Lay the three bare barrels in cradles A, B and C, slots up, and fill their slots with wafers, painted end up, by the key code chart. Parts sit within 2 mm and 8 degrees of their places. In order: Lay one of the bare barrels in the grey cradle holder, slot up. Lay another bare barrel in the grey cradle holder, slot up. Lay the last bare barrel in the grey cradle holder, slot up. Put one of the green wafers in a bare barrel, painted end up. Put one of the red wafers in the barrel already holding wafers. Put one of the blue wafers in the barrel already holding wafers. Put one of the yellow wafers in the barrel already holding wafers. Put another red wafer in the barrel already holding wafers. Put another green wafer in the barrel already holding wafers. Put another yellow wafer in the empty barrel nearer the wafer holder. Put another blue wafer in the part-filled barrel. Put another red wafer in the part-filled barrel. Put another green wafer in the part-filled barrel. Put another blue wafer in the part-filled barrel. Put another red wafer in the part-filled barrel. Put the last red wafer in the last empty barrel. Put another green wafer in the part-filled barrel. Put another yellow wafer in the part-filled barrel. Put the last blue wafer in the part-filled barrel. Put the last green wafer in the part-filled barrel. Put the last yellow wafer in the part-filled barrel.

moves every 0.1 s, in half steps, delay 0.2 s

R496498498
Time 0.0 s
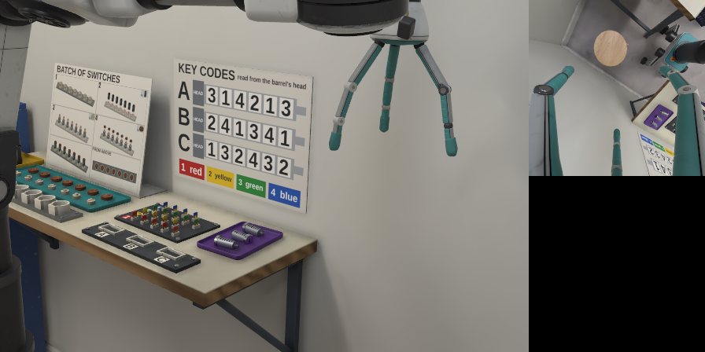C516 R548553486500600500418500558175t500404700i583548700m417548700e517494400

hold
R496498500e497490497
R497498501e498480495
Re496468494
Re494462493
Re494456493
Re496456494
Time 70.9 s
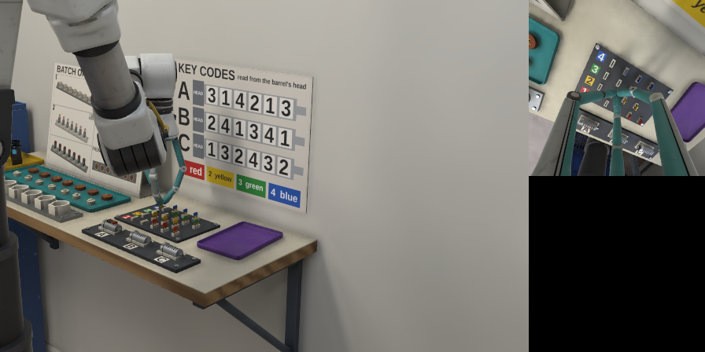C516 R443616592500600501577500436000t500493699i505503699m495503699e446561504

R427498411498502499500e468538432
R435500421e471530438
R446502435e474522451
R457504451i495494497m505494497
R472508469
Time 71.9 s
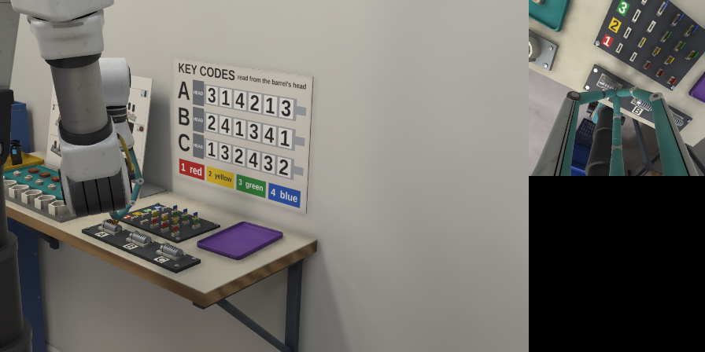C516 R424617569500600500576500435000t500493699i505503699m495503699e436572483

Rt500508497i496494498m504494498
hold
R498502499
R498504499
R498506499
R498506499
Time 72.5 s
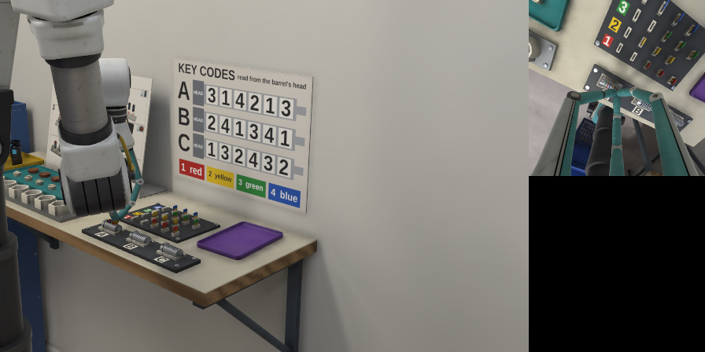C516 R424617569500600500576500435000t500493699i505503699m495503699e436572483

hold
hold
hold
R497500501t500506498i498495499m503495499
R497502501t500502499i499498499m501498499
Rt500499500i501500500m499500500
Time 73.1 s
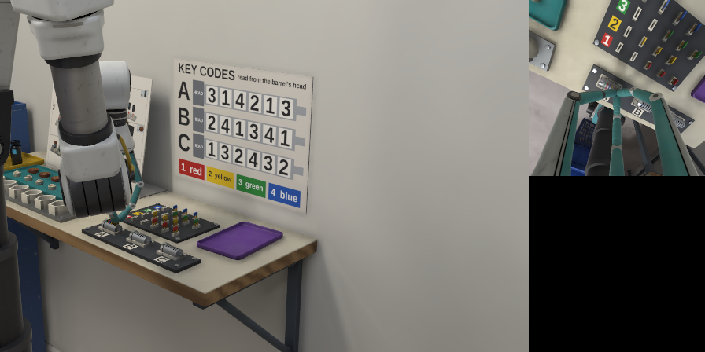C516 R424619569500600500576500435000t500493699i505503699m495503699e436572483

Rt500499500i501501500m499501500
R496496498t500499500i502501500m498501500
R498492499t500498500i502501500m498501500
R505486509t500495500i505503500m494503500
R515484520
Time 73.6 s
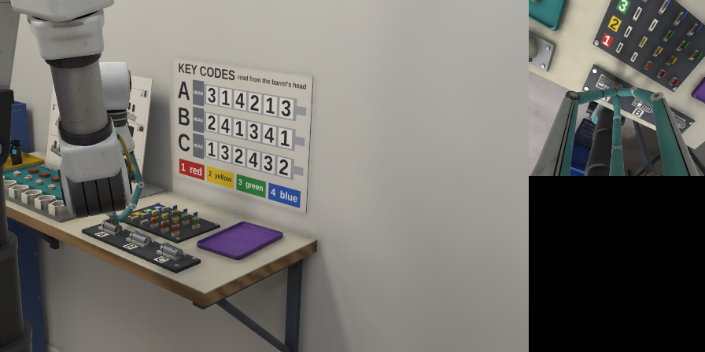C516 R424619569500600500576500435004t500490700i507504699m493504699e436572483

R527486537i504502500
R536494550e524482542
R549496565e532476555
R557498573e536470561
R557502573e532468559
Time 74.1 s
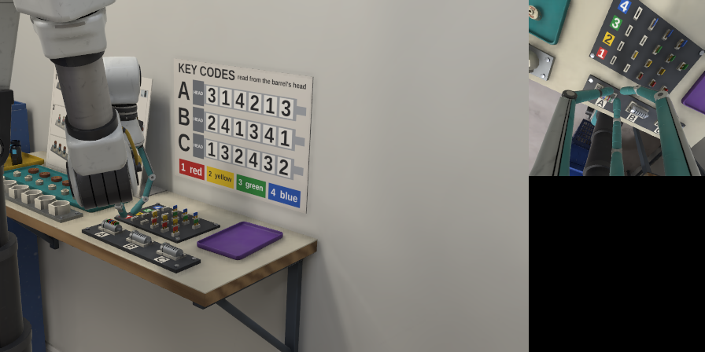C516 R428617574500600500576500435016t500486700i512507699m488507699e438570488

R549508565502498501500e529468551
R535520547
R521526530
R508528512
R501520503
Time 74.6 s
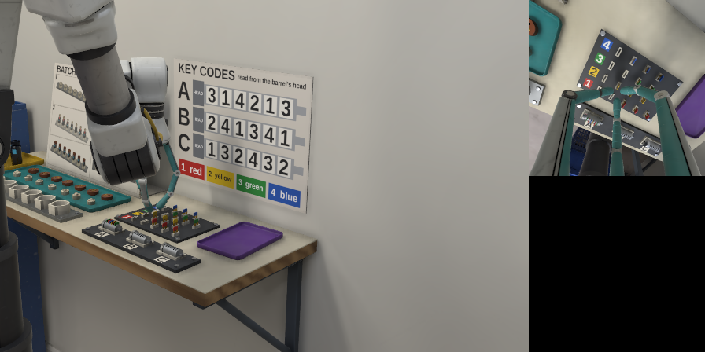C516 R440619589500600500577500436016t500486700i512507699m488507699e444564500

hold
hold
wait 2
Rt500505500i496498500m504497500
hold
Rt500505500i496498500m504498500
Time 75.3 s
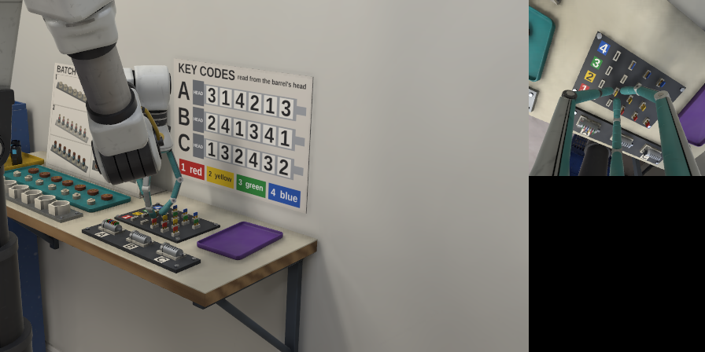C516 R441623590500600500577500436016t500486700i512507699m488507699e445564500

Rt500505500i496498500m504498500
Rt500505500i496498500m504498500
Rt500501500i496497500m504497500
Rt500504498i497497498m504497498
Rt500508496i493494496m508494496
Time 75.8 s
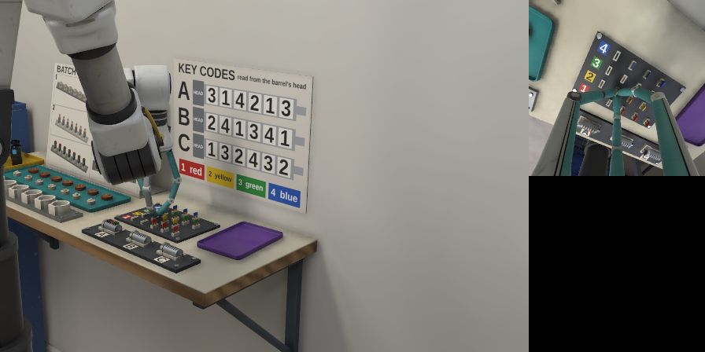C516 R441623590500600500577500436003t500493700i507505700m493504700e445564500

R497496501i494495496m507495496
R497488501t500509497i493495497m507494497
R497476497t500508498m506494497
R497462488i494494498
R493460468
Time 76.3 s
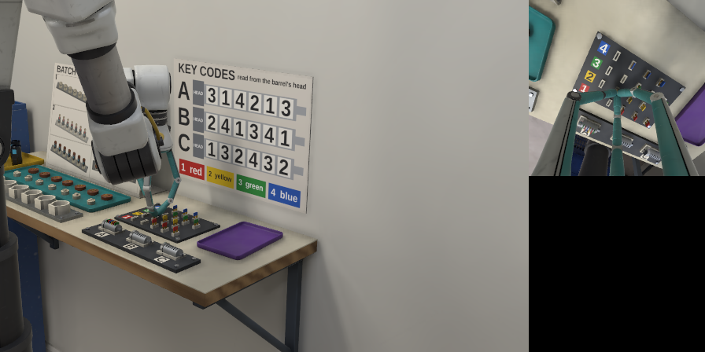C516 R441622590500600500577500436000t500493699i505504699m495504699e445563500

R489468442
R487480414e502534435
R484490396498498499500e503540418
R484496391e501538412
R485498398e499532418
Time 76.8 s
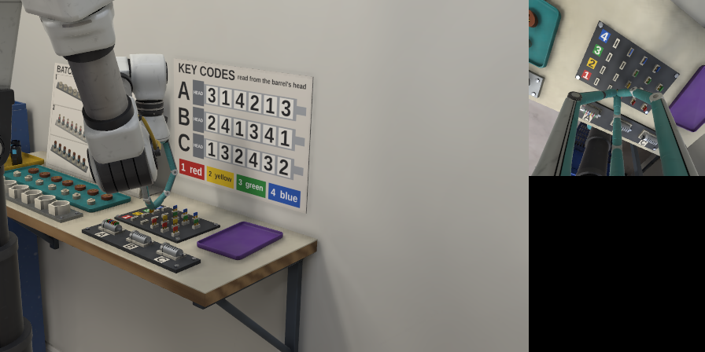C516 R440616584500600501577501436000t500493700i505504699m495504699e444567494

R487500414e509522429
R490502431m505493497e520514443
R491506452e523508460
R495510473
R494510489
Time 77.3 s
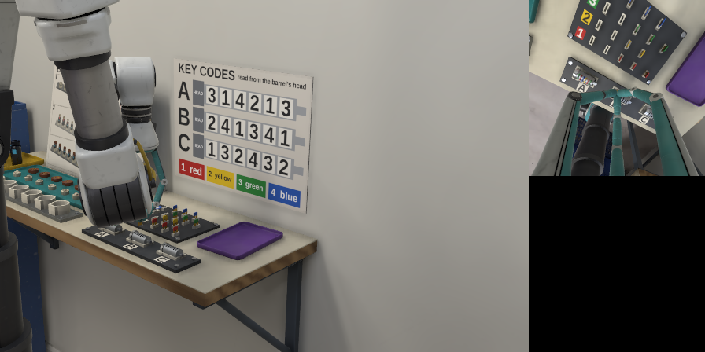C516 R437616562500600501577500437000t500493700i505504699m495503699e446574476

hold
Ri495494497
hold
hold
R497500501
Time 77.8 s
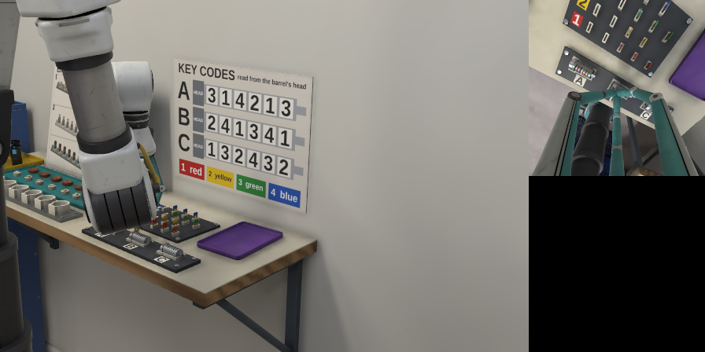C516 R437617558500600500577500437000t500493700i505504699m495503699e447574473

R497504501
R497506501
R498506499
hold
Ri496494498m504493498
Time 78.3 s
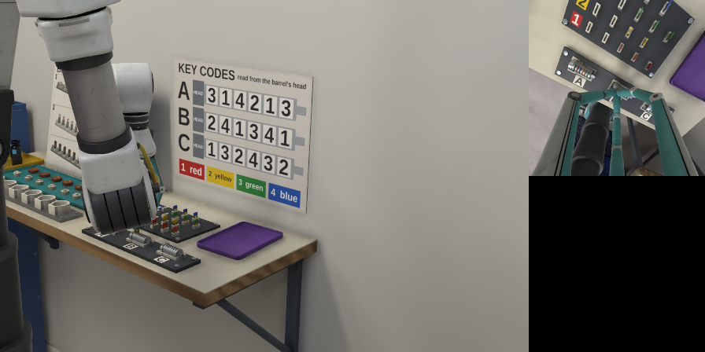C516 R437618558500600500577500437000t500493700i505503699m495503699e447574473

hold
hold
R497500501t500504499i498497499m502496499
R497502501t500501500i499500500m500500499
Rt500499500i501500500m499501500
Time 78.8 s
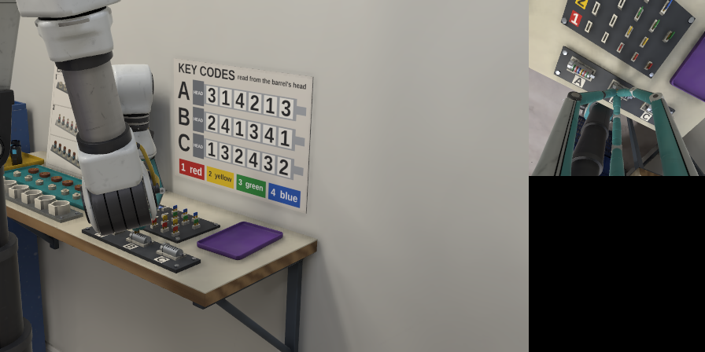C516 R437619558500600500577500437000t500493700i505503699m495503699e447574473

Rt500499500i502501500m499501500
R496496498t500498500m498501500
R497492501t500497500i503501500m497501500
R502488514t500494499i505503500m494503500
R509484533i505502500
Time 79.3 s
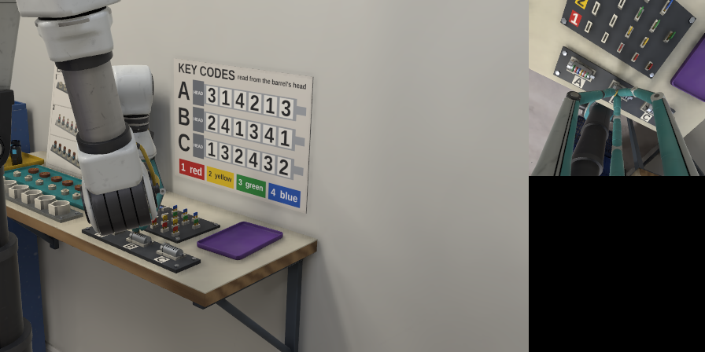C516 R437619558500600500577500437005t500490700i507505699m493505699e447574473

R516488556
R520492575e515478567
R528496597t500501500e519468584
R534498613e520458595
R537498621e516450602
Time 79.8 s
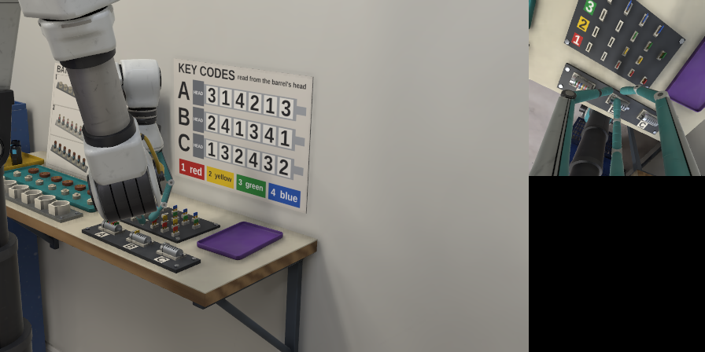C516 R440617568500600500577500437017t500485699i512507699m487508700e448572480

R536498622e514442603
R533498614e511440595
R531502600503502499500e508442583
R521516574
R513526548
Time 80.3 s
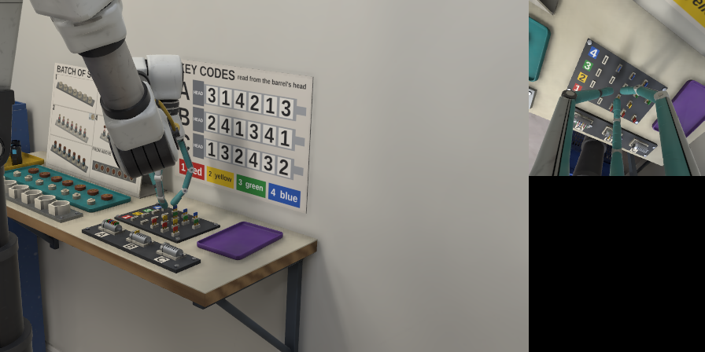C516 R448617594500600499577499437016t500486699i512507699m487508700e451561503

R506530525
R502522510
R499512502
hold
hold
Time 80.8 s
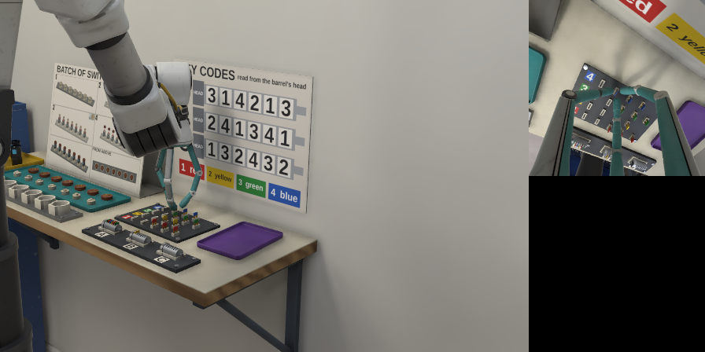C516 R451623603500600500577500436016t500486699i512507699m487508700e451554511

hold
Rt500502500i498499500m502498500
Rt500505500i496498500m504497500
Ri496498500m504497500
Rt500505500i496498500m505498500
Rt500505500i496498500m505498500
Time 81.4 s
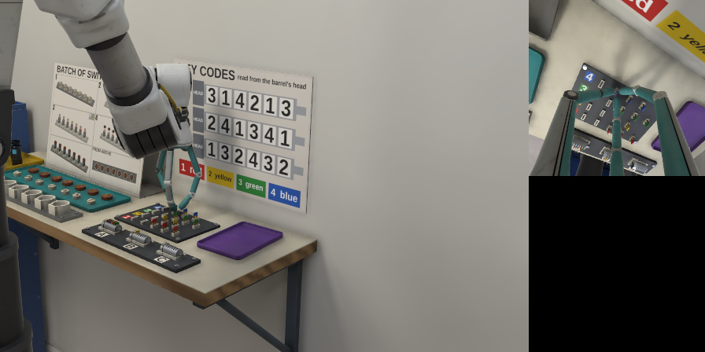C516 R451623602500600500577500436009t500489699i510506699m490505700e451555511

Rt500505500i496498500m505498500
Rt500501499i498499499m501498499
Rt500505498i494495497m505495497
Rt500507497i492494496m507494496
R497490501t500508497
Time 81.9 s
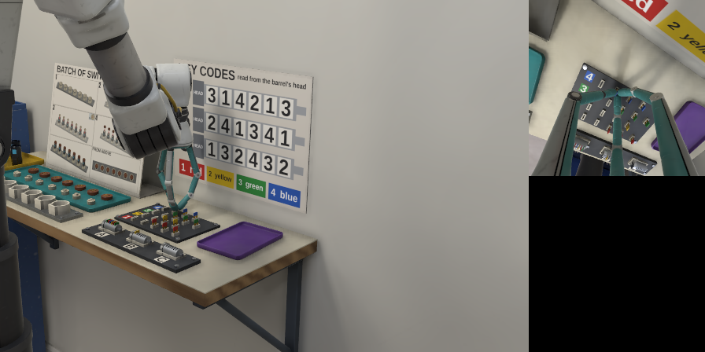C516 R451623602500600500577500436002t500492700i506505700m494504700e451555511

R496480498i494495497
R493466490
R491458476i494494497m507494497
R483464450
R476474423e504542440
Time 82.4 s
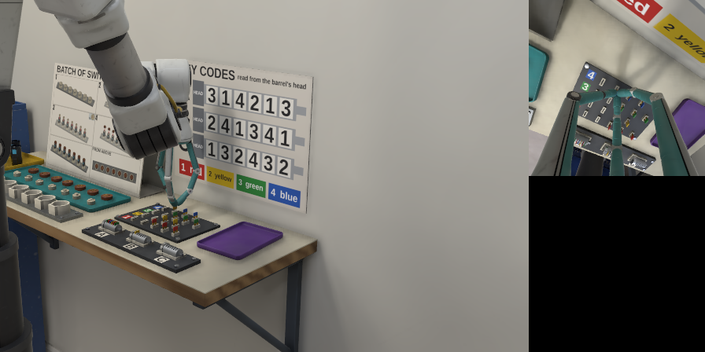C516 R450620602500600500577500436000t500493699i505504699m495504699e451555511

R470488398e500554419
R465494385e497556406
R463498379497498501500e491554401
R463500379e488548402
R466500387e489540409
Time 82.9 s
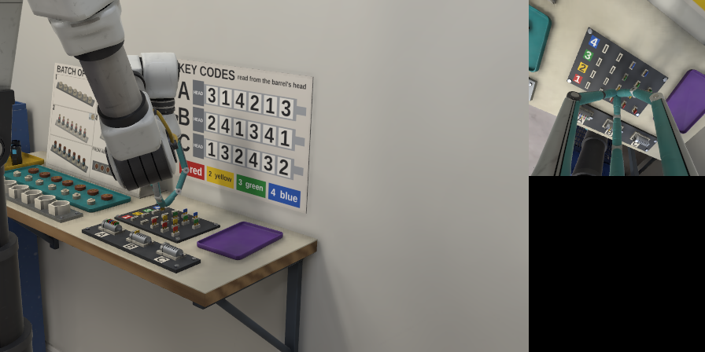C516 R445615583500600501577500436000t500493699i505504699m495503699e451565497

R469500400e490532418
R474502419i495494498m506494497e492522432
R479504440
R486508463
R491510481500498500500
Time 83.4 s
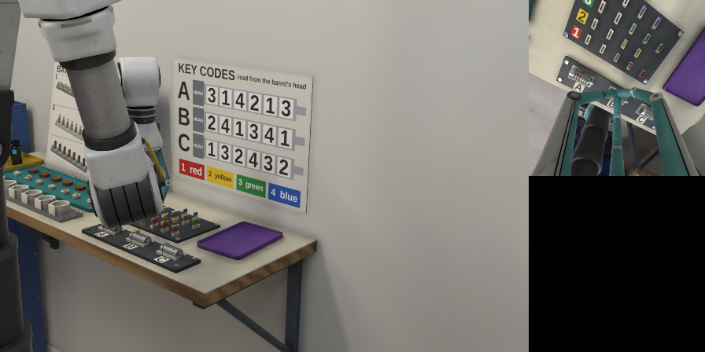C516 R439616562500600501578500437000t500493699i505504699m495503699e449573477

hold
hold
R498500499498500499500
hold
hold
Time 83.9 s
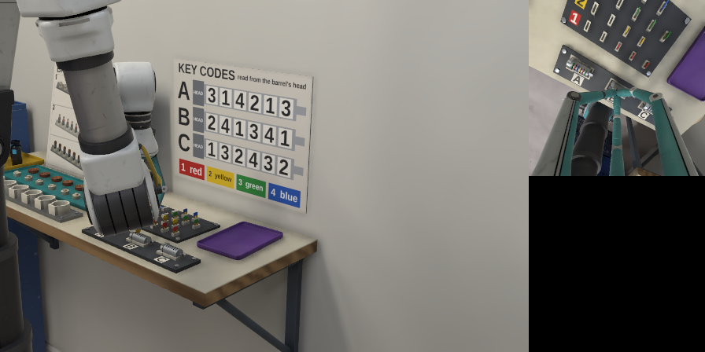C516 R438617557500600500578500437000t500493699i505503699m495503699e448574472

R497502501500500500500
R498504499
R498506499
R498506499i496493497m505493497
hold
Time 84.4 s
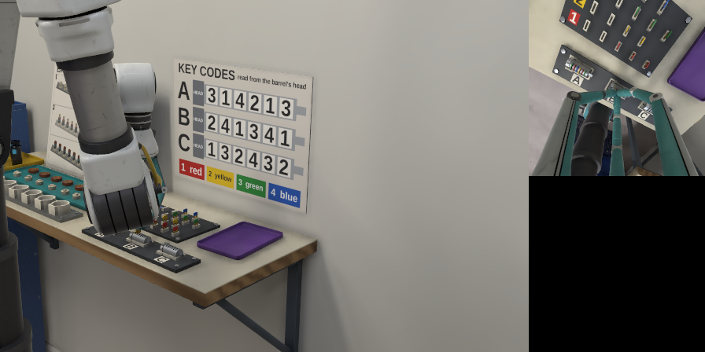C516 R438618557500600500578500437000t500493699i505503699m495503699e448574472

hold
hold
R498500499t500506498i497495498m504495498
Rt500502499i499498499m501498499
R498502499t500499500i501500500m499500500
R497500501t500499500i501501500m499501500
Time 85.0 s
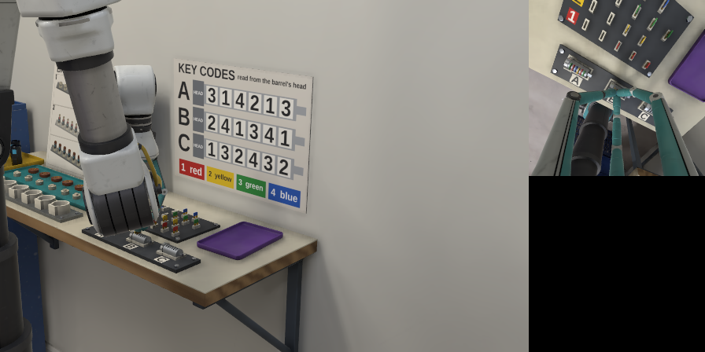C516 R438619557500600500578500437000t500493699i505503699m495503699e448574472

R497496501t500499500i502501500m498501500
R497490503t500498500i502501500m498501500
R500486513t500495500i505502500m495503500
R504484530i505502500m495503500
R508488554500502500500i504502500
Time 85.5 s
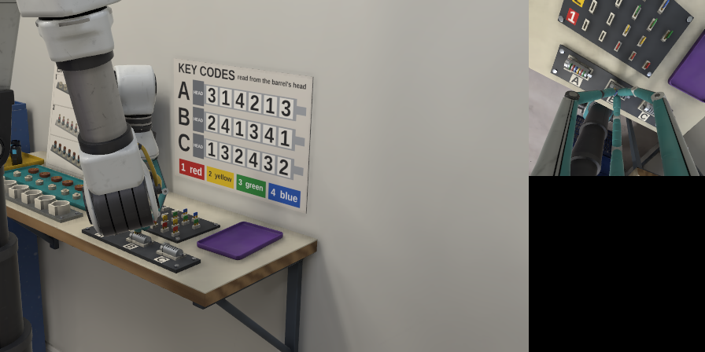C516 R438619558500600500578500437006t500489699i508505699m492504699e448574472

R511492571e510480564
R513498586
R515506586
R512518569
R508528545503502499500
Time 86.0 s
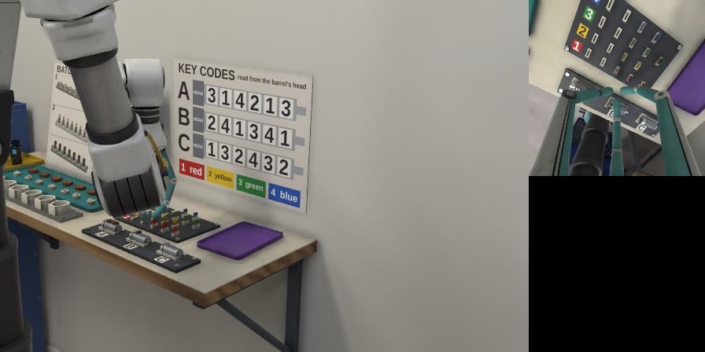C516 R440617569500600499577500437016t500486699i512507699m488507699e449571483

R503528521
R501522507
hold
R498504499
hold
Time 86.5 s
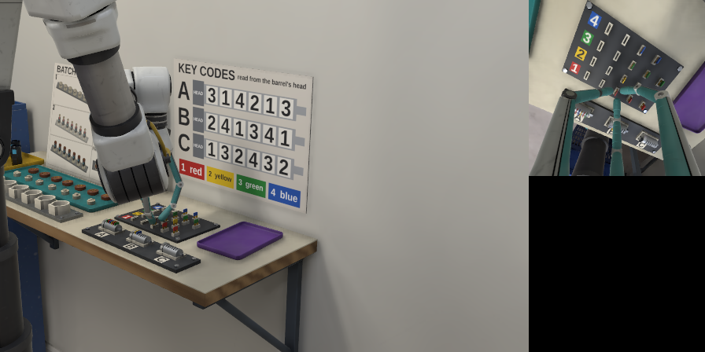C516 R442623579500600500577500436016t500486699i513507699m488507699e449568490

hold
Rt500505500i497499500m503498500
hold
Rt500505500i497498500m503498500
Rt500505500i497498500m503498500
Rt500505500i497498500m503498500
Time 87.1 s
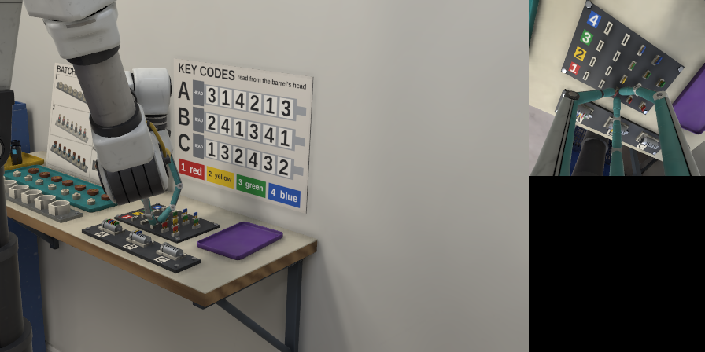C516 R442623579500600500577500436009t500490699i510506699m491506699e449568490

Rt500505500i497498501m503498501
Rt500502499i498499499m502499499
Rt500506497i493496497m507495497
R498496499t500507497i492495496m508494496
R498488499t500508497i493494497
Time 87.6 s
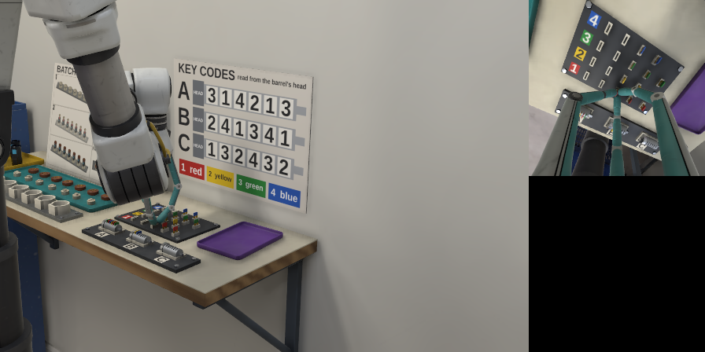C516 R442623579500600500577500436003t500493700i508505699m493505700e449568490

R495476496i495494497m505494497
R495462487i494495497m506495497e506498501
R491460467
R490468440
R486480421498498499500
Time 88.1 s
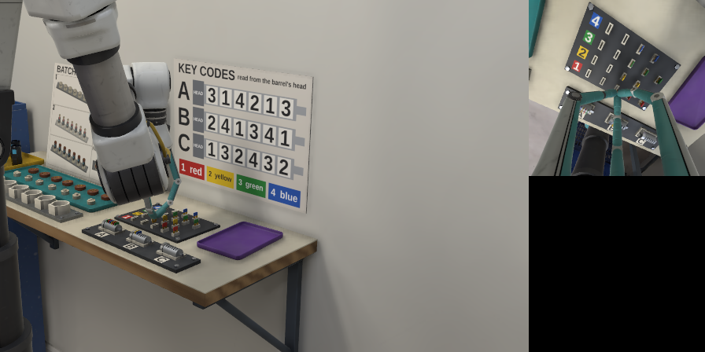C516 R442619578500600501577500436000t500494699i505504698m495504699e449568490

R484490411
R485496418e501522432
R488502431e508516440
R492506450e513510458
R493510472499498502500
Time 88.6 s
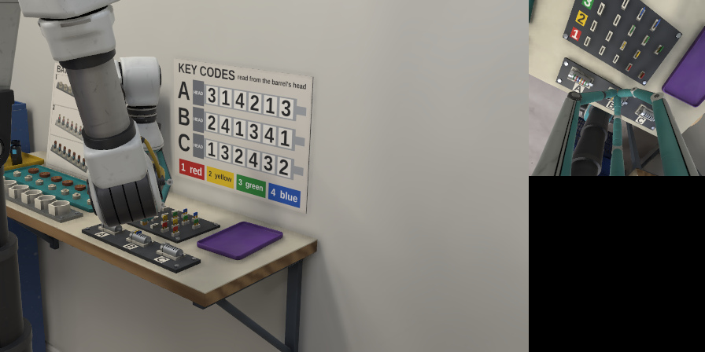C516 R440616562500600501577500437000t500494699i505504698m495504699e448573477

R494508489
hold
R498502499498500499500
hold
hold
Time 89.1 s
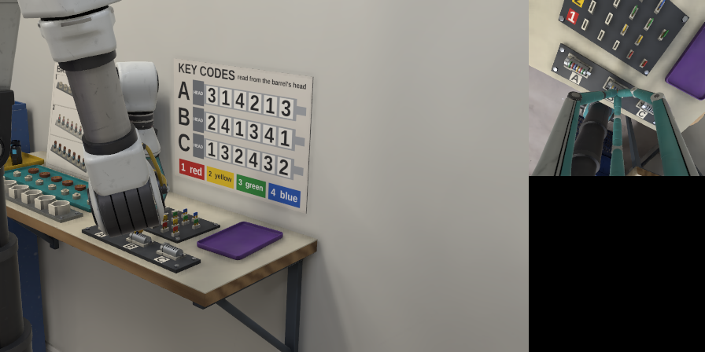C516 R439617557499600500578501438000t500494699i505504698m495504699e450574471

hold
R496500500
R496502500
R496506500
R498506499
hold
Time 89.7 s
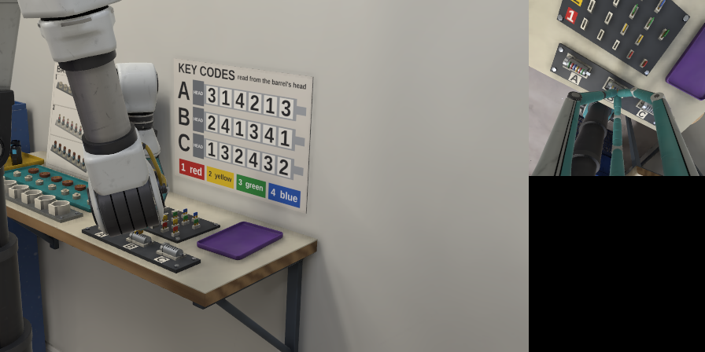C516 R439618557500600500578500437000t500494699i505504698m495504699e450574471

hold
hold
R497500501t500506498i496496498m504496498
R497502501t500502499i499499499m501499499
Rt500499500i501500500m499500500
Rt500499500i501501500m499501500
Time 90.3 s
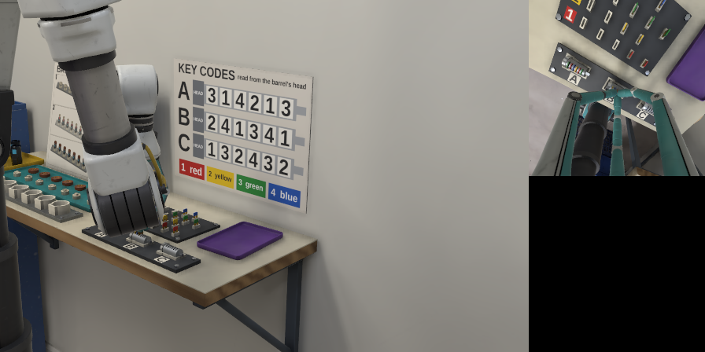C516 R439619557500600500578500437000t500494699i505504698m495504699e450574471

R498496499t500498500i502501500m498501500
R497492501t500498500i502501500m498501500
R504488515t500494500i505502500m495502500
R509484533i504501501
R520488558i503501501m496501501
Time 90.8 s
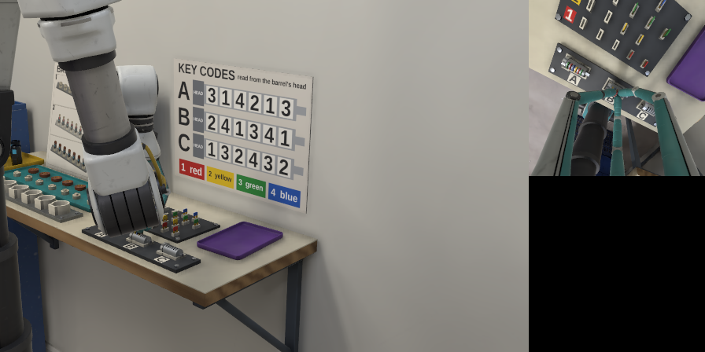C516 R439619557500600500578500437006t500491699i507506698m493506699e450574471

R527492579500502500500i502500501e515476567
R538496599e520466584
R542498614e522458594
R540500613e518454594
R536504603503502499500e514456584
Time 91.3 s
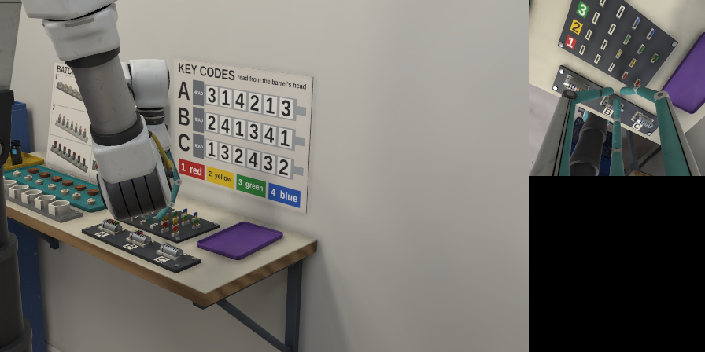C516 R443617567500600499578500437015t500486700i512507699m488507699e452570483

R528514577
R518524550
R508528526
R502524510
hold
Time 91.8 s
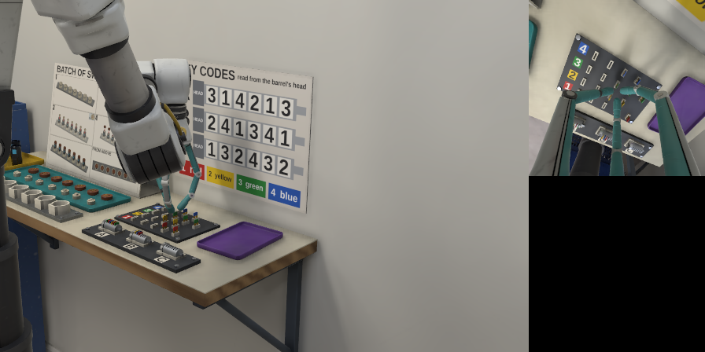C516 R451619589500600499577500436016t500486700i512507700m488507700e454562500

R498506499
hold
hold
hold
Rt500503500i497499500m502498500
